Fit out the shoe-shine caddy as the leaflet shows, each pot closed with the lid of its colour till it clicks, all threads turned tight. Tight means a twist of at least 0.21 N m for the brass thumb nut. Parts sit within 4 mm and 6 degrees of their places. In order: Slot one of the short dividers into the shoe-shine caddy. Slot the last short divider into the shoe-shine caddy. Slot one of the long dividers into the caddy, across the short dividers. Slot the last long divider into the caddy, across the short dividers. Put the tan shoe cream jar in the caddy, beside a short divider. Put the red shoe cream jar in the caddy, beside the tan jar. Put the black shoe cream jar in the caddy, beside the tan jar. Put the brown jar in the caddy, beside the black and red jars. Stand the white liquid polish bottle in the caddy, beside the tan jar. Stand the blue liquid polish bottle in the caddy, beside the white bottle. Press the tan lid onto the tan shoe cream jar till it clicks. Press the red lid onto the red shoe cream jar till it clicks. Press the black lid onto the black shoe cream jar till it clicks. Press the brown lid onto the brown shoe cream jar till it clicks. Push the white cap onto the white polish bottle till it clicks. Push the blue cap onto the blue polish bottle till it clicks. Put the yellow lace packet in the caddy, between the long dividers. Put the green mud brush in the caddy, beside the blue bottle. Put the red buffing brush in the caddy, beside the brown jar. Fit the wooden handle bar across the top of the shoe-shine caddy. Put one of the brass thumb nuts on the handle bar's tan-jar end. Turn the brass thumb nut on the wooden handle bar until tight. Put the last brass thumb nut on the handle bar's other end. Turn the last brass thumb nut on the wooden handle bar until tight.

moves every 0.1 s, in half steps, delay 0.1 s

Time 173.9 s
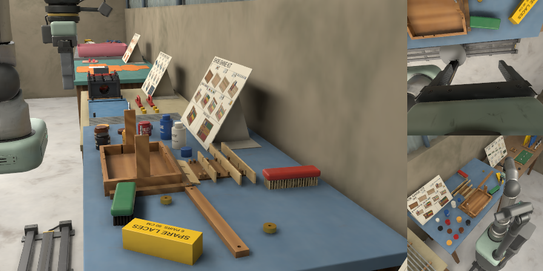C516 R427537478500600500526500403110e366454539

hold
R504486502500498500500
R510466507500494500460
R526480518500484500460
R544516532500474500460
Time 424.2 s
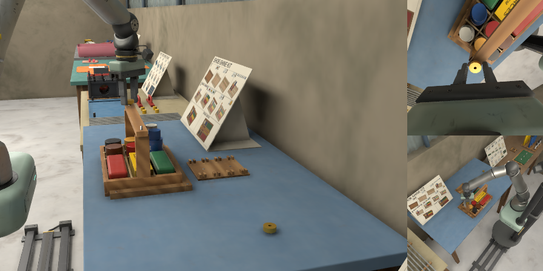C516 R444567568500600500455500411035e402464501

R500500500500396500500
R500500500500394500500
R500500500500394500500
R500500500500396500500
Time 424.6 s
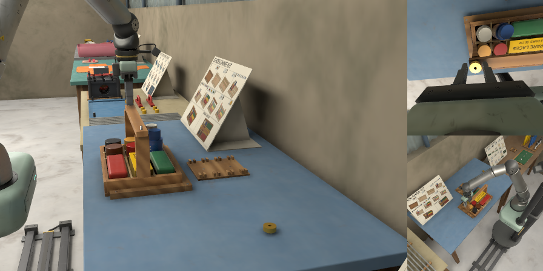C516 R444567568500600500534500406035e406464498

R500500500500396500500
R500500500500396500500
R500502500500396500500
R500502500500394500500
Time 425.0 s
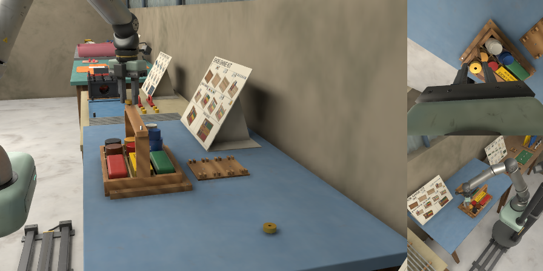C516 R444567568500600500591500459035e410465496

R500500500500394500500e526506485
R500500500500396500500
R502500499500396500500
R500500500500394500500
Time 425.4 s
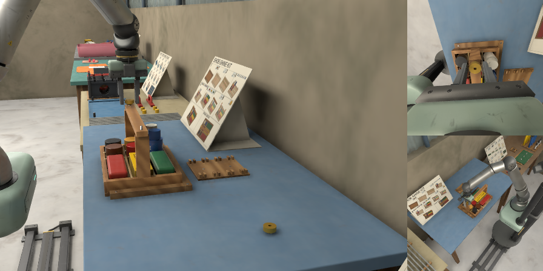C516 R444567568500600500593500538035e415466493

R500500500500396500500
R500500500500396500500
R500500500500394500500
R500500500500394500500
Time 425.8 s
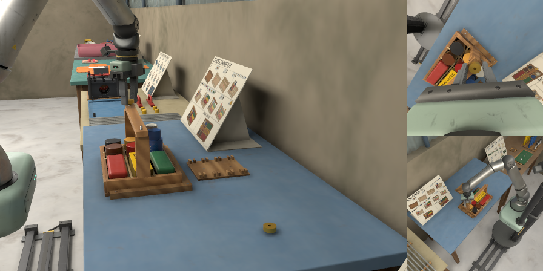C516 R444567568500600500537500593035e421468491

R500500500500396500500
R500502500500398500500
R500500500500414500500
R500500500500434500500
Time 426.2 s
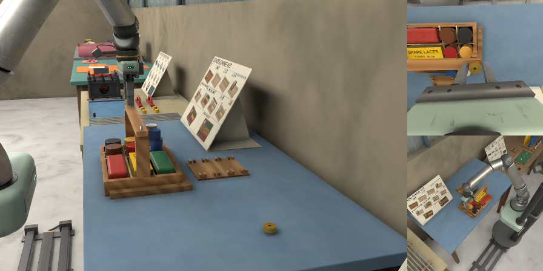C516 R444567568500600499460500592035e427470488

R500500500500462500500
hold
hold
R500500500500500500465
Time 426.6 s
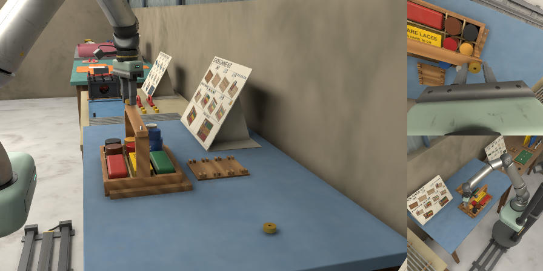C516 R444567568500600499440500580035e430472487

hold
hold
hold
R498500501500506500500
R498500501500528500500
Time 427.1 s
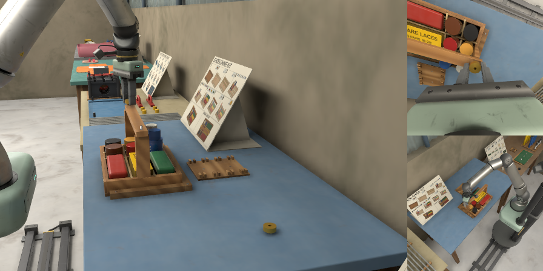C516 R444567568500600499440501580027e430472487

R498500501502554499500
R498500501502578499500
R498500501500596500500
R498500501501602502500
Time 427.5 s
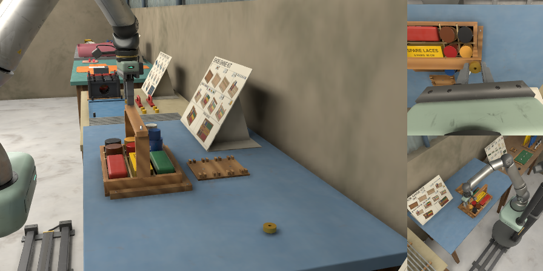C516 R444567568500600500474500597027e426470488

R498500501500604500500
R498500501500604500500
R498500501500604500500
R498500501500604500500
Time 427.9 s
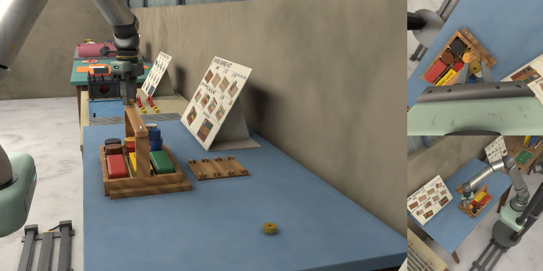C516 R444567568500600500551500586027e420467491

R498500501500604500500
R498500501500604500500
R498500501500604500500
R498500501500606500500
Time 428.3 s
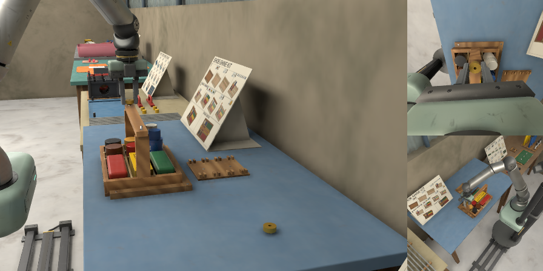C516 R444567568500600500597500523027e414466494

R500500500500604500500
R500500500500604500500
R500500500500604500500
R498500501500604500500
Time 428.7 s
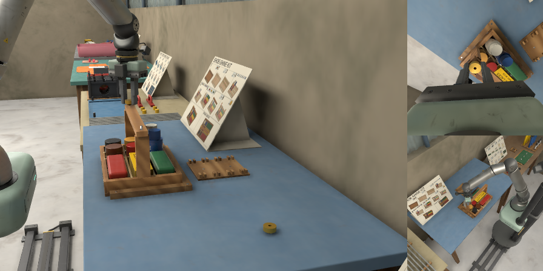C516 R444567568500600500584500446027e410465496

R498500501500604500500
R500500500500604500500
R500500500500604500500
R500500500500604500500
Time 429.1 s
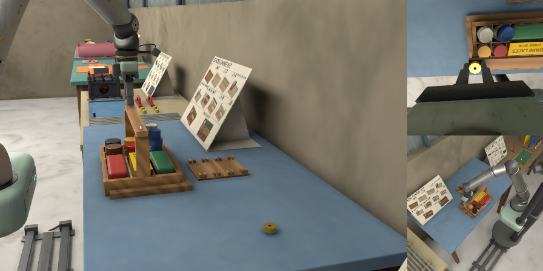C516 R444567568500600500520500402027e406464499

R500500500500604500500
R500500500500604500500
R500500500500606500500
R500500500500606500500
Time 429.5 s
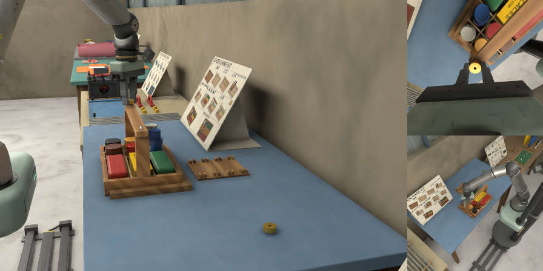C516 R444568568500600500443500418027e402464501

R500500500500604500500
R500500500500604500500
R500500500500602500500
R500500500500586500500
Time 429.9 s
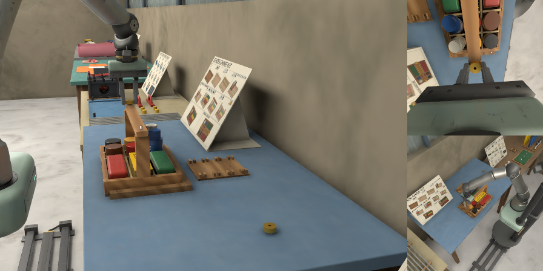C516 R444568568500600500401500484027e398464503

R500500500500566500500
R500500500500536500500
R500500500500512500500
hold
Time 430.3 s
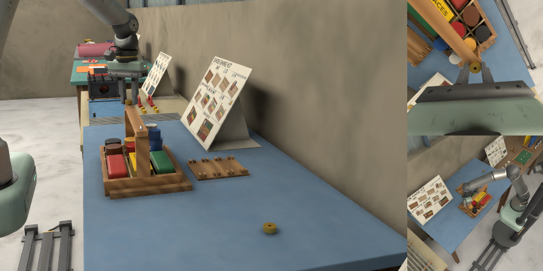C516 R444568568500600500406500533027e396465505

hold
R500500500500500500510
R500500500500500500508
hold
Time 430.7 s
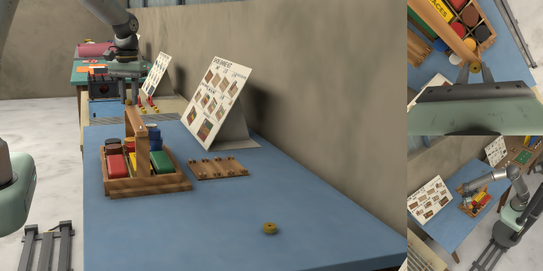C516 R444568568500600500406500534037e396465505

hold
R498500501500496500500
R498500501500472500500
R500500500500446500500
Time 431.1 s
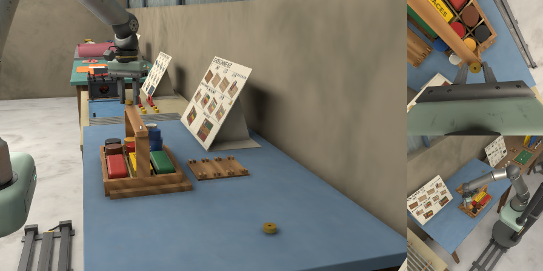C516 R444568568500600500406500533035e396465505

R502500499500422500500
R500500500500404500500
R500500500500398500500
R502500499500398500500
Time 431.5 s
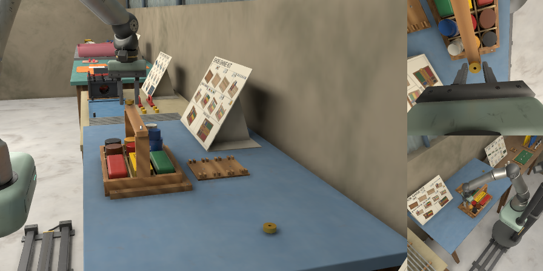C516 R444568568500600500403500477035e398464503

R500500500500396500500
R500500500500396500500
R500500500500396500500
R500500500498396501500
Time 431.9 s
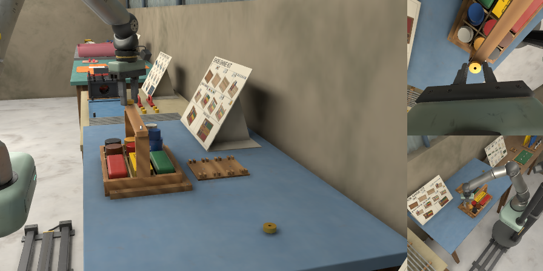C516 R444568568500600500448500414035e402464501

R500500500498396501500
R500500500500396500500
R500500500500398500500
R500500500500398500500
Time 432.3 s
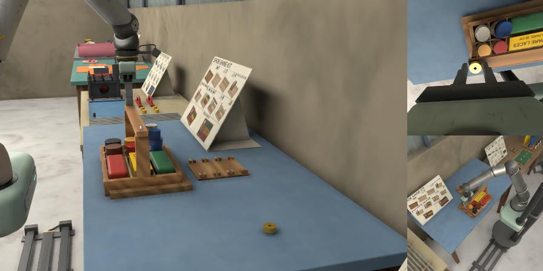C516 R444568568500600500526500403035e406464499

R500500500500396500500
R500500500500396500500
R500502500500396500500
R500502500500396500500
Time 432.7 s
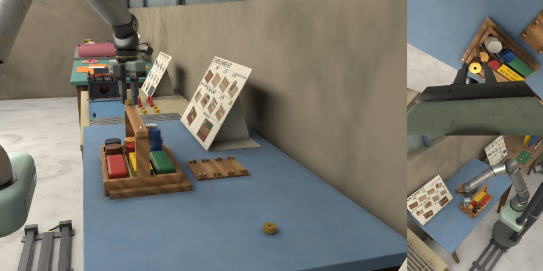C516 R444568568500600500587500451035e410465496

R500500500500398500500e526506485
R500498500500398500500
R500500500500396500500
R500500500500396500500
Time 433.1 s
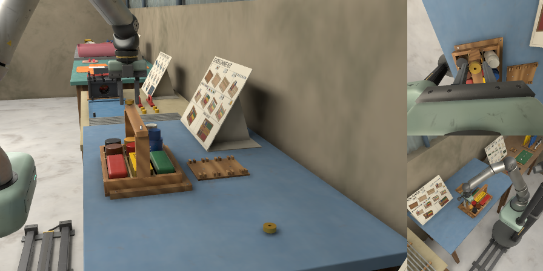C516 R444568568500600500596500527035e415466493

R500500500500396500500
R500500500500396500500
R500502500500396500500
R500500500500396500500
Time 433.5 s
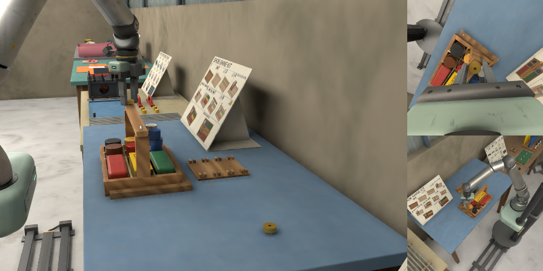C516 R444568568500600500547500588035e421468491

R500500500500398500500
R500500500500400500500
R502500499500414500500
R500500500500434500500
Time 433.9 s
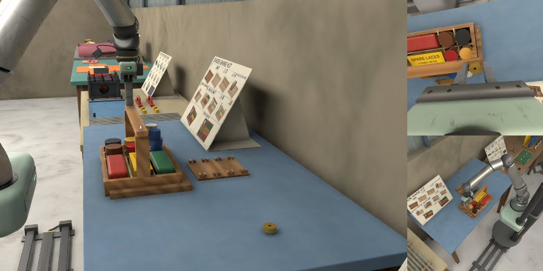C516 R444568568500600500470500596035e427470488

R500500500500464500500
hold
R500500500
R500500500500500500465
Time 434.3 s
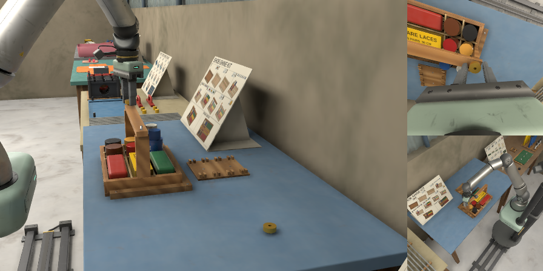C516 R444568568500600500442500582035e430472487

hold
hold
hold
R500500500500504500500
R500500500500528500500
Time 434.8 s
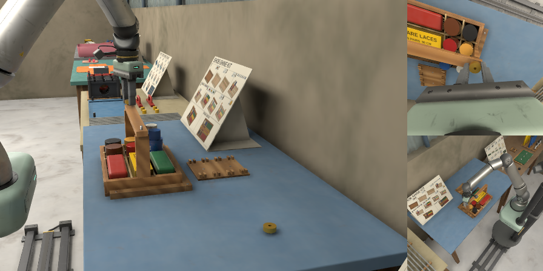C516 R444568568500600500442500582027e430472487

R498500501500554500500
R498500501500578500500
R500500500500596500500
R500500500500602500500
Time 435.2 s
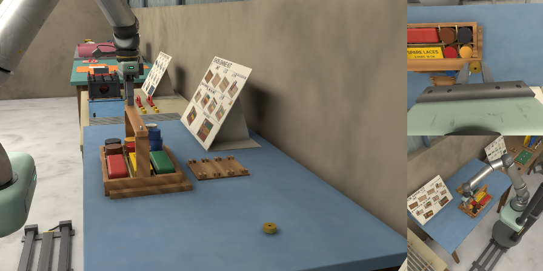C516 R444568568500600500477500597027e426470488

R500500500500604500500
R498500501500604500500
R498500501500604500500
R498500501500604500500
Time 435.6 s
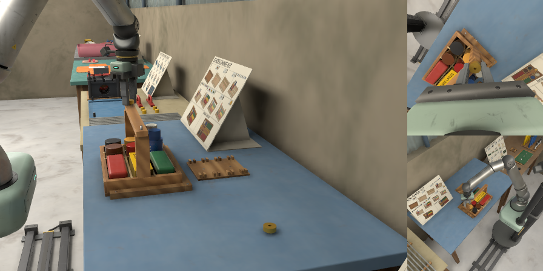C516 R444568568500600500553500585027e420467491

R500500500500604500500
R500500500500604500500
R500500500500604500500
R498500501500604500500
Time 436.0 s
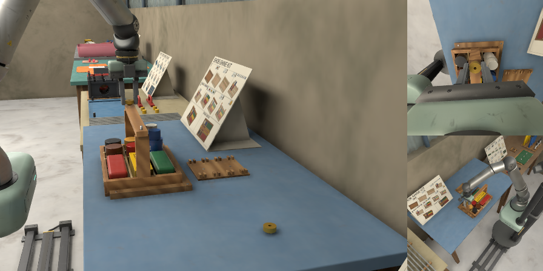C516 R444568568500600500598500521027e414466494

R500500500500604500500
R500502500500604500500
R500502500500604500500
R500502500500604500500
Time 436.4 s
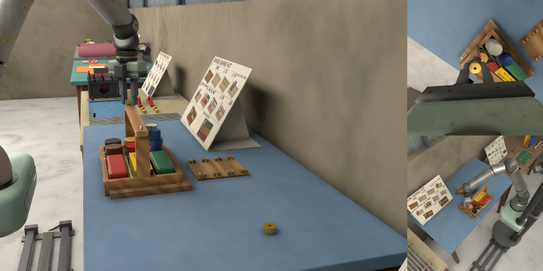C516 R444568568500600500583500444027e410465496

R500502500500606500500
R500502500500606500500
R500502500500604500500
R500502500500604500500
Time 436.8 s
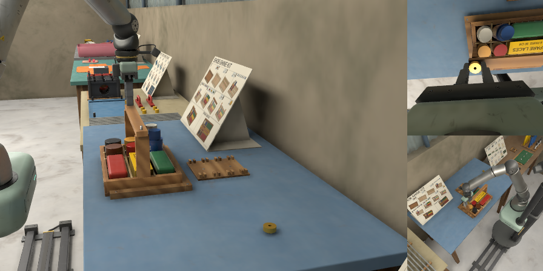C516 R444568568500600500517500401027e406464499

R500502500500604500500
R500502500500604500500
R500502500500604500500
R500502500500604500500
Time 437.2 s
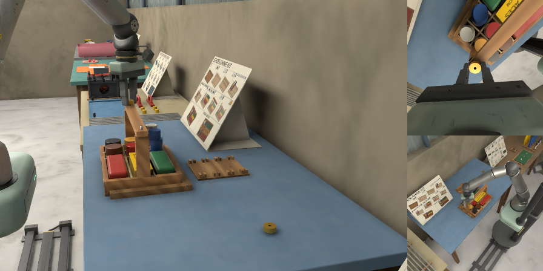C516 R444568568500600500441500419027e402464501

R500502500500604500500
R500502500500604500500
R500502500500600500500
R500502500500586500500
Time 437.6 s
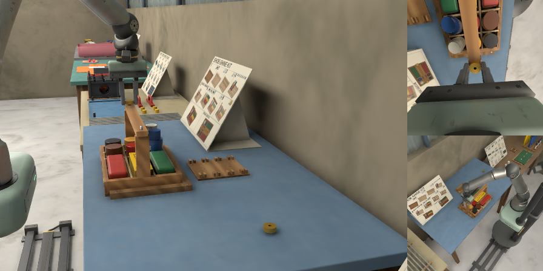C516 R444568568500600500401500487027e398465504

R500502500500566500500
R500502500500538500500
hold
hold
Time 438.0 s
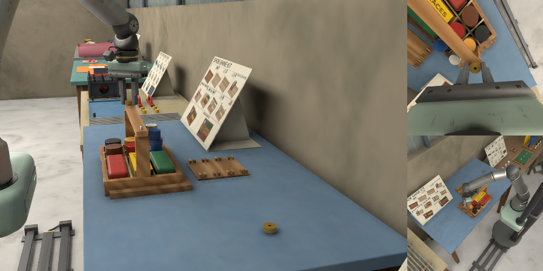C516 R444568568500600500407500536027e396465505

R500502500500500500510
R500502500500500500508
hold
hold
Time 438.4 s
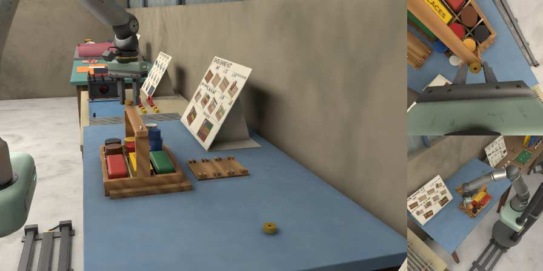C516 R444568568500600500407500537035e396465505

R500498500500494500500
R500498500500472500500
R500500500500446500500
R500500500500422500500
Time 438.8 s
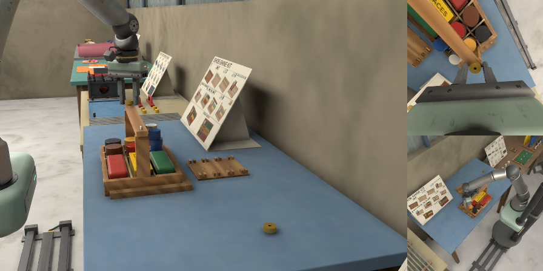C516 R444568568500600500404500528035e396465505

R500500500500404500500
R500500500500398500500
R500500500500396500500
R500500500501396502500
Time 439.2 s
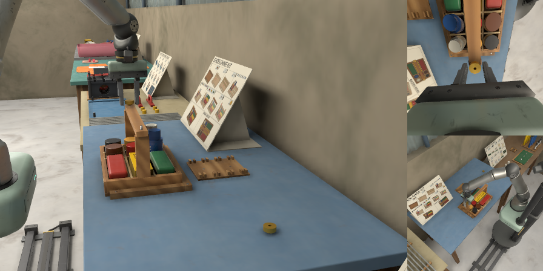C516 R444568568500600500408500461035e399464503

R500500500501396502500
R500500500500396500500
R500500500500396500500
R500500500500396500500
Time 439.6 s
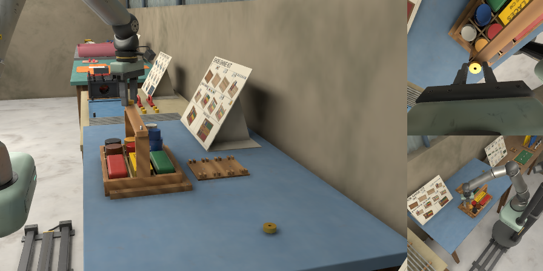C516 R444568568500600500464500407035e403464500

R500500500500396500500
R500500500500396500500
R502500499500396500500
R500500500500396500500
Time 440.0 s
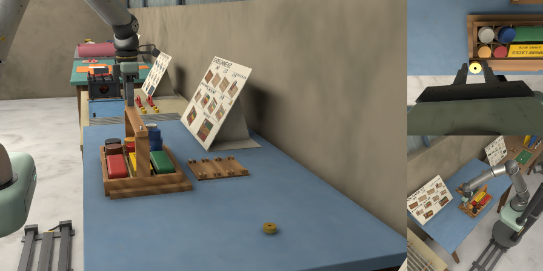C516 R444568568500600500543500410035e407465498

R500500500500396500500
R500500500500396500500
R500502500500396500500
R500502500500396500500
